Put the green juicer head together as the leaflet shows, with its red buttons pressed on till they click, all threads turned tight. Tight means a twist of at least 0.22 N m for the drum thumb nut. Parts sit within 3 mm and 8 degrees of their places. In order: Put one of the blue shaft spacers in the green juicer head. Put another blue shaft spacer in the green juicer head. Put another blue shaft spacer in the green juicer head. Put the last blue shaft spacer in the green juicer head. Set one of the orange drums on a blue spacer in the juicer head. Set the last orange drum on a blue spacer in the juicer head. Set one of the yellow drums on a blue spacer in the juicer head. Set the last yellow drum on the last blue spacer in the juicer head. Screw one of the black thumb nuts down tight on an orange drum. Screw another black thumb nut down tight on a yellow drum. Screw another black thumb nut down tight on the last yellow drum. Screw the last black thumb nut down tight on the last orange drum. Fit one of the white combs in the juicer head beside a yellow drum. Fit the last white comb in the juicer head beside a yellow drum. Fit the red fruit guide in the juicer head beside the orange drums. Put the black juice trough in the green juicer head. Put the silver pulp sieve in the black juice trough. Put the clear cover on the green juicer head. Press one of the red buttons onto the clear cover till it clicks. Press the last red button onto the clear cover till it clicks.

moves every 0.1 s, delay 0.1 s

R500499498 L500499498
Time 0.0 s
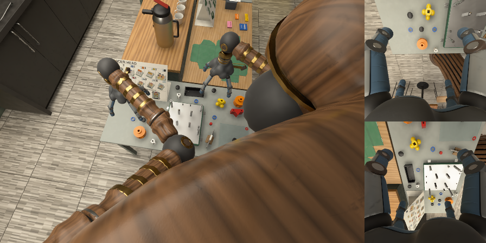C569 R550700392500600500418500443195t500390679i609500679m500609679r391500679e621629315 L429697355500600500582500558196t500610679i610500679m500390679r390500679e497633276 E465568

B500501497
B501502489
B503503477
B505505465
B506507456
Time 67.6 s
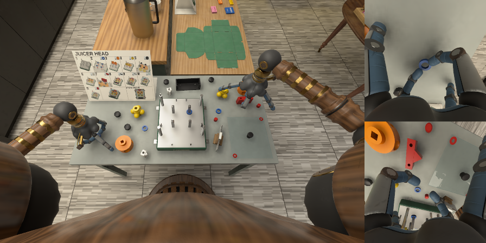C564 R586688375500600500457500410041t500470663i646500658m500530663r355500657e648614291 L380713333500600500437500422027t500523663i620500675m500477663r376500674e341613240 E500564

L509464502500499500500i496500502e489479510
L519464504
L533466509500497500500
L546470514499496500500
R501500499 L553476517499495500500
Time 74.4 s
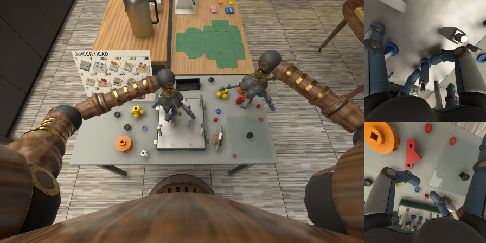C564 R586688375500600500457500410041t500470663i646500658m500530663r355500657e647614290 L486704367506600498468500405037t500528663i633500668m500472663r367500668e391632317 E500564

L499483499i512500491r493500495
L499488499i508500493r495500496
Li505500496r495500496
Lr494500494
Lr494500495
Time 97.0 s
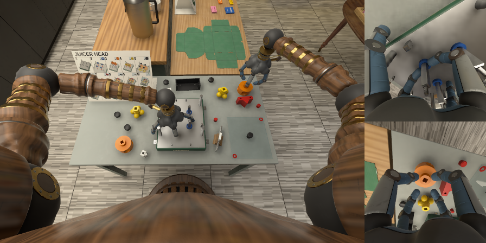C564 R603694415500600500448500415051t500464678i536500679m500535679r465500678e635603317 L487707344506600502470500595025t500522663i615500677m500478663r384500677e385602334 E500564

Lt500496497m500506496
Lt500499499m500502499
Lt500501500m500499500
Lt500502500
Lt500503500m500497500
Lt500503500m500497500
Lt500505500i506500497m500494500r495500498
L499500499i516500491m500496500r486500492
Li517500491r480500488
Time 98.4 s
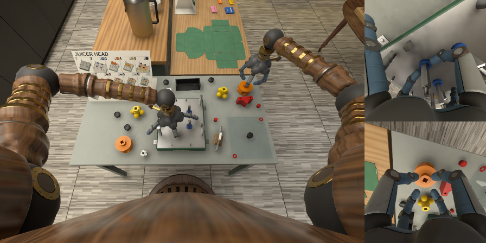C564 R603694415500600500448500415051t500464678i536500679m500535679r465500678e635603317 L487707344506600502470500595037t500528663i642500661m500472663r358500661e385602334 E500564

L499488499i505500496e499491504
L499484499
L499482499i502500498
L499479499
L499478499
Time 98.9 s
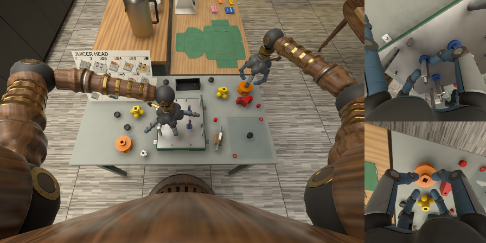C564 R603694415500600500448500415051t500464678i536500679m500535679r465500678e635603317 L487699344506600502470500595037t500528663i646500658m500472663r354500658e384596336 E500564

L499477499
L500476499
L499481500
L499487499
L499494499
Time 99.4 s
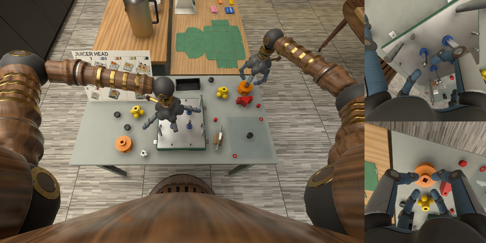C564 R603694415500600500448500415051t500464678i536500679m500535679r465500678e635603317 L487688344506600502470500595037t500528663i646500658m500472663r354500658e382590337 E500564

L499498499
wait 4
L498500499
hold
hold
hold
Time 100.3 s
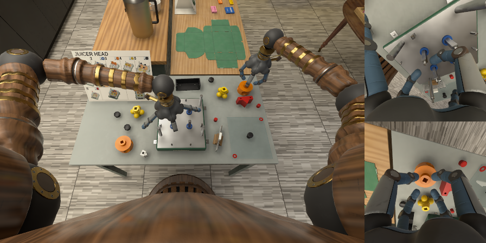C564 R603694415500600500448500415051t500464678i536500679m500535679r465500678e635603317 L487687344506600502470500595037t500528663i646500658m500472663r354500658e382590337 E500564

Lt500503502i499500501m500497502r501500501
Lt500520513i490500508m500479513r510500508
Lt500544518i478500515m500450519r523500515
Lt500564514i469500518m500430514r531500518
Lt500557504i473500514m500444504r527500514
Lt500540497m499462496
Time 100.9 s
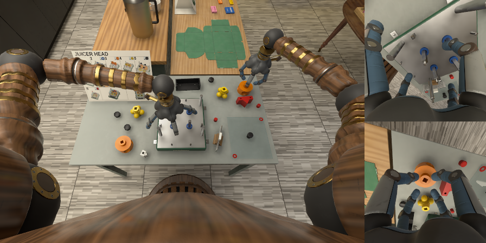C564 R603694415500600500448500415051t500464678i536500679m500535679r465500678e635603317 L487687344506600502470500595165t500591682i617500676m501407683r383500676e382590337 E500564

Lr507500503
hold
hold
Lm500499500
R499500499 L499498499t500493500i496500500m500504500r503500500
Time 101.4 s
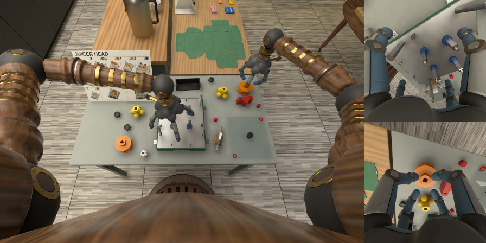C564 R603694415500600500448500415051t500464678i536500679m500535679r465500678e635603317 L487687344506600502470500595196t500610679i610500679m500390679r390500679e382590337 E500564

R498505499 L499490499t500488500i491500500m500510500r509500500
R497511499 L496482498t500488500i488500500m500512500r512500500
R498516499 L489475495t500491500i489500500m500511500r511500500
R498518498 L479473492500499500500t500494500i489500500m500511500r511500500
R498514498 L465479486499498501500t500495500i489500500m500511500r511500500e469481483
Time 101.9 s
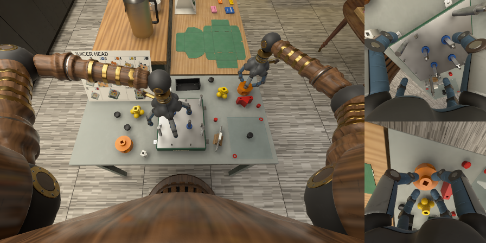C564 R602702415500600500448499415052t500464678i536500679m500535679r465500678e632606317 L480676342506600502469500595167t500594679i593500679m500407679r407500679e376584335 E500564

R499507499 L453488482499498501500t500496500i489500500m500511500r511500500e461480474
L448497480499498501500t500494500i489500500m500512500r511500500
L447502480499498501500t500493500i489500500m500512500r511500500
R499499499500499500500 L448505480499498502500t500492500i489500500m500512500r511500500
L449508480499498502500t500492500i488500500m500512500r511500500
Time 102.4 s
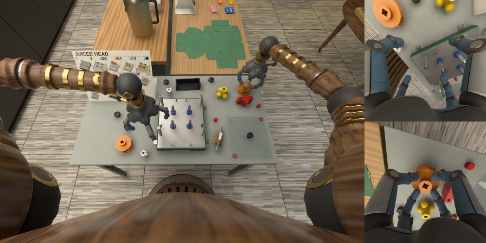C564 R602703415500600500448500415052t500464678i536500679m500535679r465500678e632607318 L455675332504600501466500594143t500585679i578500679m500423679r422500679e354576316 E500564

L451514482499498502500t500491500i488500500m500512500r511500500
L453519482499498502500t500491500i488500500m500512500r512500500
L455524483499498502500t500491500i488500500m500512500r512500500
L460526485t500491500i488500500m500512500r512500500
L467524487500498501500t500489500i488500500m500512500r512500500
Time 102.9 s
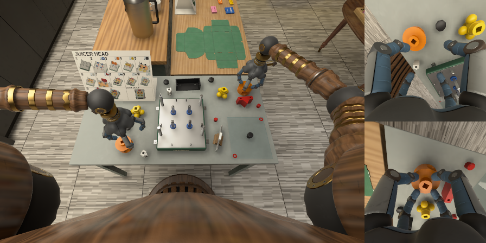C564 R602703415500600500448500414052t500464678i536500679m500535679r465500678e632607318 L429687324502600500463501593112t500572679i561500679m500441679r438500679e339573293 E500564

L475520489t500488500i488500500m500512500r513500500
L483514492500499501500t500488500i487500500m500512500r513500500
L489508495t500488500i487500500m500512500r513500500
L495503498t500487500i487500500m500513500r513500500
Lt500487500i494500500m500506500r507500500
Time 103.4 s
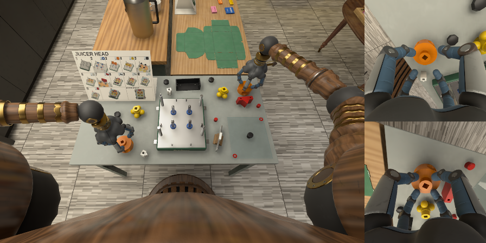C564 R602703415500600500448500414052t500464678i536500679m500535679r465500678e632608318 L420694320501600500461500592071t500551679i541500679m500460679r459500679e335574285 E500564

Lt500487500i494500500m500506500r506500500
Lt500487500i496500500r504500500
Lt500497498i491500497m500508497r509500497
Lt500490495i480500492m500519492r520500492
L501499499t500497499i496500499m500504499r504500499
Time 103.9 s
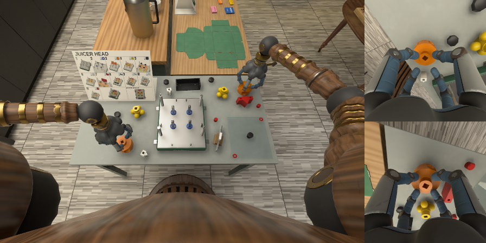C564 R602703415500600500448500414052t500464678i536500679m500535679r465500678e632608318 L420694320500600500461500592049t500538677i530500677m500470676r470500677e336573285 E500564

L502499499t500488497i489500495m500511495r511500495
Lt500483494i483500491m500517491r517500491
Lt500504502i508500503m500492503r492500503
L500500499t500509504i515500506m500485506r485500506
Li519500508m500481508r481500508
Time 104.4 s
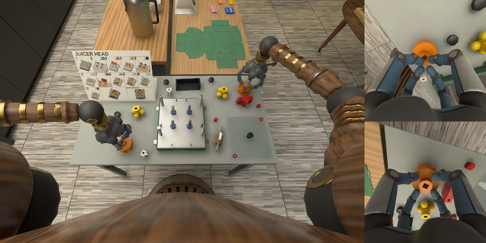C564 R602703415500600500448500414052t500464678i536500679m500535679r465500678e632608318 L421694320500600500461500592039t500532677i527500676m500473676r473500676e336574285 E500564

Rt500504500i496500500m500495500r504500500 Lt500504502
hold
Rt500504500i496500500m500495500r504500500
Rt500504500i495500500m500495500r504500500
Rt500504500m500495500r504500500
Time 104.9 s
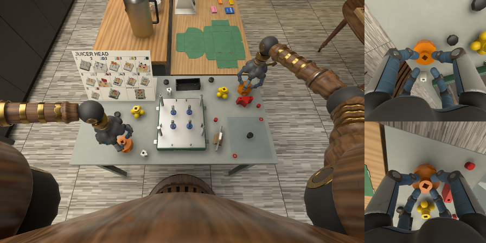C564 R602703415500600500448500414042t500469678i531500679m500530679r469500679e632608318 L421694320500600500461500592052t500536679i535500678m500465678r465500679e336574285 E500564

Rt500504500i495500500m500495500r504500500
Rt500504500i495500500m500495500r505500500
Rt500504500i495500500m500499499r505500500
Rt500504500i500501500m500500499r505500500
Rt500499500r502500500
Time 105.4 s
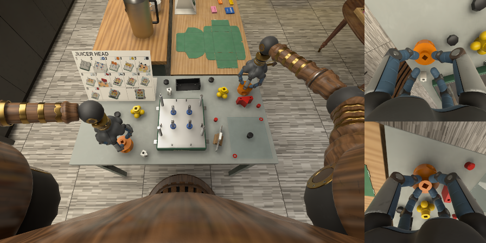C564 R602703415500600500448500414033t500474679i527500679m500527679r474500679e632607318 L421694320500600500461500592052t500536679i535500678m500465678r465500679e336574285 E500564

Rt500509496i485500493m500484493r514500493
Rt500515491i474499486m500473486r523500486
Rt500517491i473499485m500473486r524500486
hold
Rm501476487
hold
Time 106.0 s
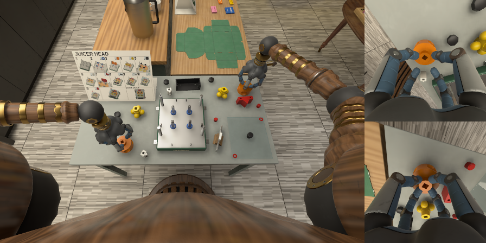C564 R602703415500600500448500414029t500475678i525500678m500524678r476499678e632608318 L421694320500600500461500592052t500536679i535500678m500465678r465500679e336574285 E500564

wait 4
R499498498
hold
R500498499
hold
R500497499
R500493499t500516491i475499486r523502486
R500485499
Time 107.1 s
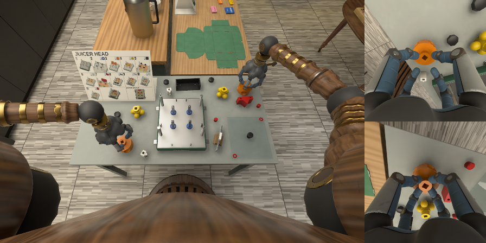C564 R602702415500600500448500414029t500475678i525500678m500524678r476500678e632607318 L421694320500600500461500592052t500536679i535500678m500465678r465500679e336574285 E500564

R500475499
R498467498t500517491i473499485m501474486r525502486e508483502
R489465493500499500500t500520489i470499482m501471483r528502483
R477467486500498500500t500522487i467499479m501468480r531501480
R462471479500497500500t500523486i465499478m501467479r532501479
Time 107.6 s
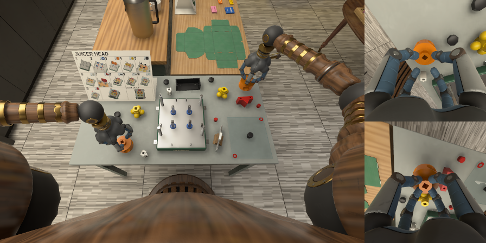C564 R596686412500600501450501414029t500476678i525500678m500524678r477500678e637600316 L421693320500600500461500592052t500536679i535500678m500465678r465500679e335574285 E500564

R452475475500496500500
R449477473499495500500e496497506
R448478472499495500500e494495509
R448479472499495501500e492496511
R448479472499495501500
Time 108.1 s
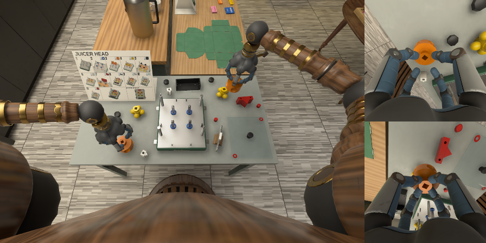C564 R569673398501600501457501410029t500476678i525500678m500524678r477500678e637598318 L421694320500600500461500592052t500536679i535500678m500465678r465500679e336574285 E500564

R448479471499496501500
R447479472499496501500
R447479472499495500500
R448481472499495500500e477496522
R447488471499495501500e474498522
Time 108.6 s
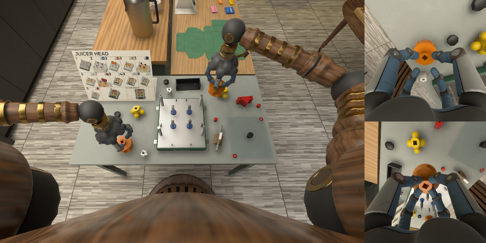C564 R540662383501600501465501406029t500476678i525500678m500524678r477500678e628597327 L421693320500600500461500592052t500536679i535500678m500465678r465500679e336574285 E500564

R447495471499495501500
R450501472499496500500
R455505475499496500500
R465511480500496501500
R476515485
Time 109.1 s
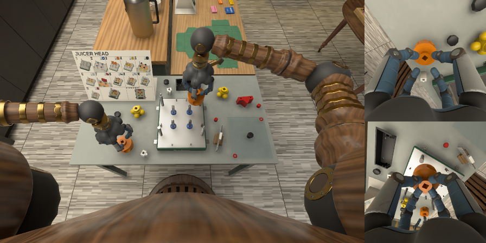C564 R513665368501600500473501404029t500476678i525500678m500524678r477500678e613601336 L421694320501600500461500592052t500536679i535500678m500465678r465500679e336574285 E500564

R488514491500499501500
R496509496
R500504499
hold
hold
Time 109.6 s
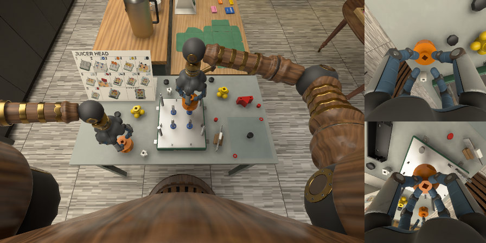C564 R511669367500600500474500403029t500476678i525500678m500524678r477500678e610604336 L421693320501600500461500592052t500536679i535500678m500465678r465500679e336574285 E500564

hold
R501501499499500500500
R502503499
R502506499
R501509499
R501509499
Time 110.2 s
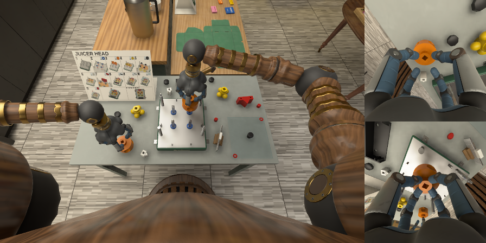C564 R511673367500600499474499403029t500476678i525500678m500524678r477500678e610605336 L421693320501600500461500592052t500536679i535500678m500465678r465500679e336574285 E500564

R501508499
R501509499e499501500
R501510499
R501512499
R501516499
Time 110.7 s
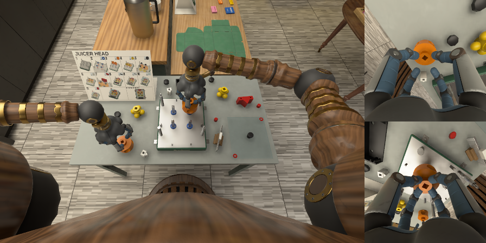C564 R511678367500600499474499403029t500476678i525500678m500524678r477500678e610608335 L421693320501600500461500592052t500536679i535500678m500465678r465500679e336574285 E500564

R501519499
R501520499
R501516499i465498478m502467480r532502479
R501512499
R501508499
